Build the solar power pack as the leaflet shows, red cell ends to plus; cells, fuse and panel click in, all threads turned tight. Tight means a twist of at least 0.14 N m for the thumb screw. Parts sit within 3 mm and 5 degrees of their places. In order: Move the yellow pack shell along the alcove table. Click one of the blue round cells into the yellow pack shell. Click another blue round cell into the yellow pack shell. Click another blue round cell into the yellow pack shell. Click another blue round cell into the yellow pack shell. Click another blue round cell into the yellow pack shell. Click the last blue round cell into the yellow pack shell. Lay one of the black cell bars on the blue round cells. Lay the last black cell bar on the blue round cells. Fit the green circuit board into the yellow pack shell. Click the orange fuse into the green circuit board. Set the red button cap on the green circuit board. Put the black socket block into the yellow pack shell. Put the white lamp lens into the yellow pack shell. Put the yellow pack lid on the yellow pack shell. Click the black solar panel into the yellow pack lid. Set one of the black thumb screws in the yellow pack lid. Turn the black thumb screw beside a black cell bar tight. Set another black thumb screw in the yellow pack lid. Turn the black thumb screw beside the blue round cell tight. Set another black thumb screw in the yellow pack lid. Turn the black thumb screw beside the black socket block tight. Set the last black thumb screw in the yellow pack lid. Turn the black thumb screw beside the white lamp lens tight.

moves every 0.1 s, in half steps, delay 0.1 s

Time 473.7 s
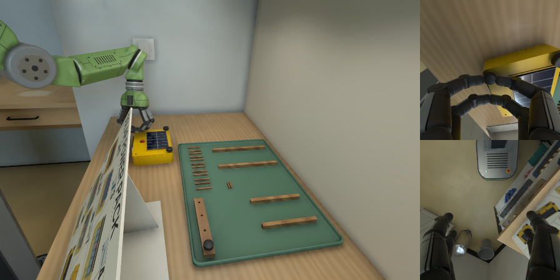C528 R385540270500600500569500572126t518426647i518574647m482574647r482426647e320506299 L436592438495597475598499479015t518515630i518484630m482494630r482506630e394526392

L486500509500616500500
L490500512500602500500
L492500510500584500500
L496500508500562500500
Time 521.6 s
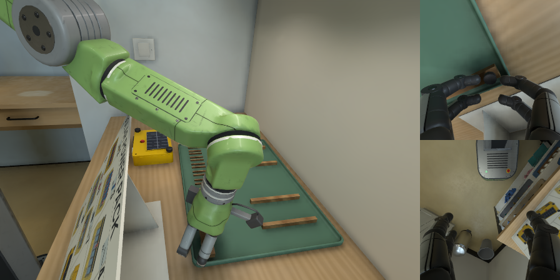C528 R385540270500600500569500572126t518426647i518574647m482574647r482426647e319506299 L498599331482598506466500406029t519523630i518477631m482478630r482522630e444503351

Lt500495500i500505500m500505500r500495500
Li500505500
Lt500497500i500505500m500505500r500495500
Lt500498500i500505500m500505500r500495500
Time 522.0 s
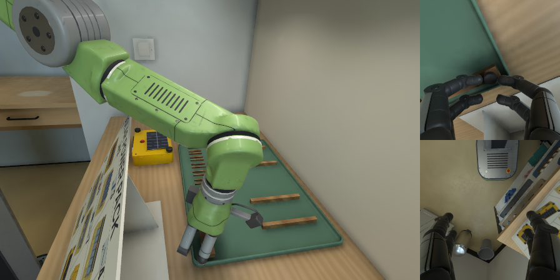C528 R386540270500600500569500572126t518426647i518574647m482574647r482426647e320506299 L498599331482598506466500406021t519518630i518481631m482481630r482518630e443503351

Lt500498500i500502500m500505500r500495500
Lt500502500i500499500m500505500r500495500
Li500499499m500505500r500495500
Lm500505500r500495500
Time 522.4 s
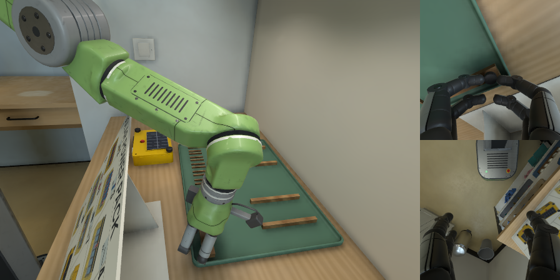C528 R385540270500600500569500572126t518426647i518574647m482574647r482426647e320506299 L498599331482598506466500406018t519517631i518483631m482486630r482514630e443503351

Lm500505500r500495500
Lm500505500r500495500
Lm500505500r500495500
Lt500495499i500505499m500503498r500497498
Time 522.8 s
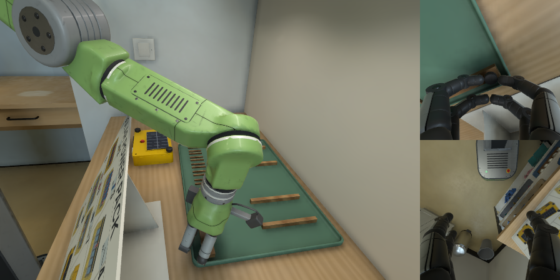C528 R385540270500600500569500572126t518426647i518574647m482574647r482426647e320506299 L498599331482598506466500406021t519520631i518482630m482492631r482507631e443503351

Lt500495500i500502500m500502499r500498499
Lt500493500i500505500m500503499r500498499
Lt500497499i500503498m500505498r500495498
Lt500495497i500509495m500509495r500491495
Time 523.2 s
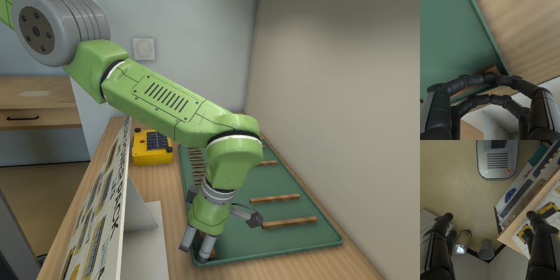C528 R385540270500600500569500572126t518426647i518574647m482574647r482426647e320506299 L498599331482598506466500406017t519516631i518483631m482493631r482507631e444503351

Lt500493495i500513493m500512492r500488492
Li500512494
L498490500t500492496i500512495m500513493r500487493
L498482500i500512494
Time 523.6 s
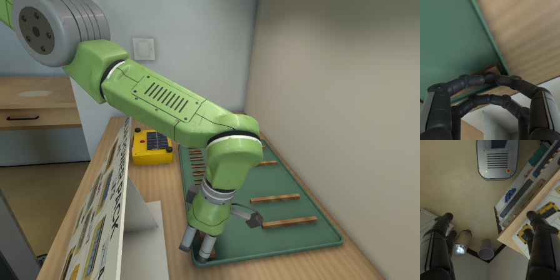C528 R385540270500600500569500572126t518426647i518574647m482574647r482426647e320506299 L498599331482598506466500406015t519516630i518484630m482494630r482506630e443503351

L496466500
L496454504500498500500
L504452510500486500500
L511458520500468500500
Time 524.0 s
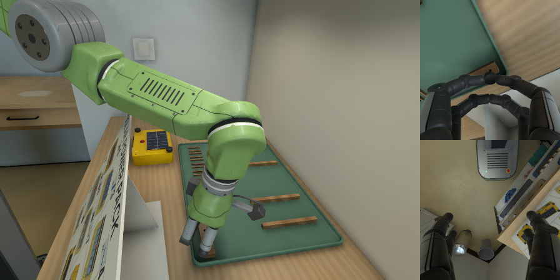C528 R386540270500600500569500572126t518426647i518574647m482574647r482426647e320505299 L498594331482598506466500406015t519515630i518484630m482494631r482505631e440506353

L525472535500442502500
L536484546500422502500
L542490552500412500500
L540492556500408500500
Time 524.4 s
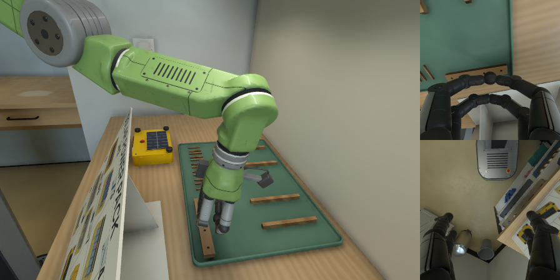C528 R385540270500600500569500572126t518426647i518574647m482574647r482426647e320506299 L503587338481598499505500400015t519515630i518484630m482494631r482505631e443504358

L532492559500406500500
L526490559500408500500
L515492561502408500500
L511492563502408498500
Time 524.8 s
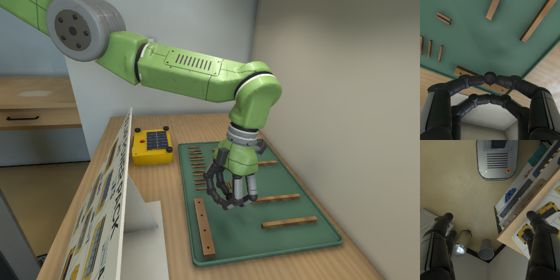C528 R386540270500600500569500572126t518426647i518574647m482574647r482426647e319506299 L510586348484598488560500420015t519515630i518484630m482494631r482505631e446504366

L505494562500408498500
L503496562500408500500
L499496562500408500500
L491496562500408500500
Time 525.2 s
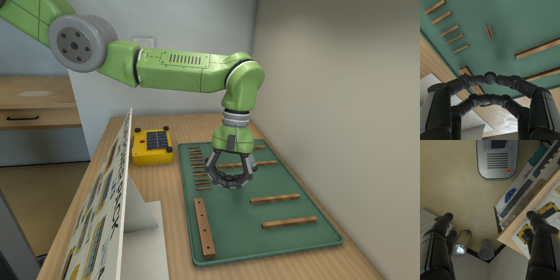C528 R385540270500600500569500572126t518426647i518574647m482574647r482426647e320506299 L514585361496598481597499475015t519515630i518484630m482494631r482505631e439511374

L483496561500408500500
L477496561500408500500
L475498561500408500500
L474498559500408500500
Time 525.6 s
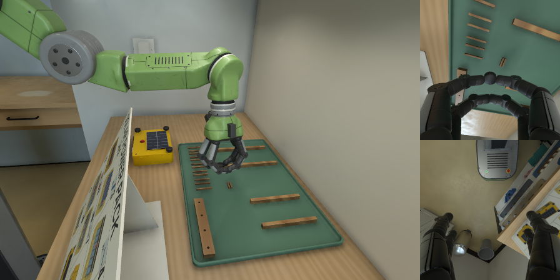C528 R386540270500600500569500572126t518426647i518574647m482574647r482426647e320506299 L512584374508598482591500542015t519515630i518484630m482494631r482505631e429519379

L468498557500408502500
L460500554500408502500
L452500550500406500500
L450500548500406500500
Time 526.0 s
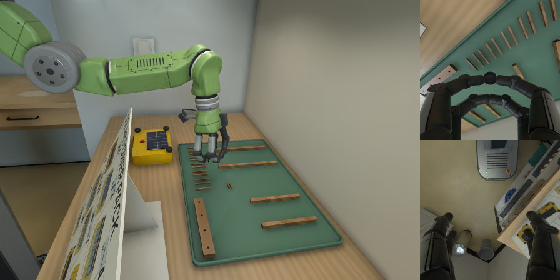C528 R385540270500600500569500572126t518426647i518574647m482574647r482426647e320506299 L506584388518598492537500593015t519515630i518484630m482494631r482505631e418524380

L448500548500408502500
L446500546500408502500
L438502541502408500500
L433504533502408500500
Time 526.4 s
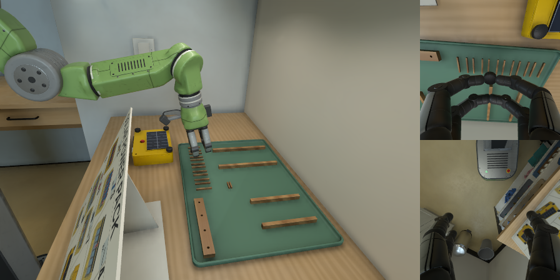C528 R385540270500600500569500572126t518426647i518574647m482574647r482426647e320506299 L495584399519598505470501595015t519515630i518484630m482494631r482505631e408528380

L427502529500408502500
L425502529500406502500
L423502527500406500500
L421504523500408500500
